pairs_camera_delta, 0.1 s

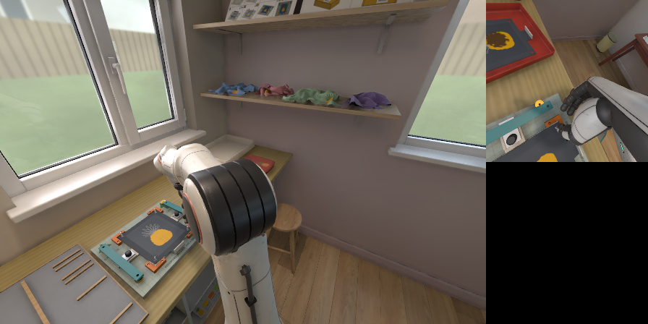R -196 237 752, -36 82 44, 93 30 20, 31, tips 21 41 177, 34 92 178, 9 93 178, -14 57 94, -31 55 85. Base. Camera 1452, 0 -87 -49

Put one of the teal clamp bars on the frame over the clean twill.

position x=-2 y=-4 z=+2 rotation rx=+0.0 ry=-1.9 rz=-1.7 grip=-1 thumb thumb_x=+0 thumb_y=+0 thumb_z=+0 index index_x=-1 index_y=+1 index_z=+0 middle middle_x=+0 middle_y=+0 middle_z=+0 ring ring_x=+0 ring_y=+0 ring_z=+0 little little_x=+0 little_y=+0 little_z=+0 | base forward=+0 left=+0 turn_left=+0.0
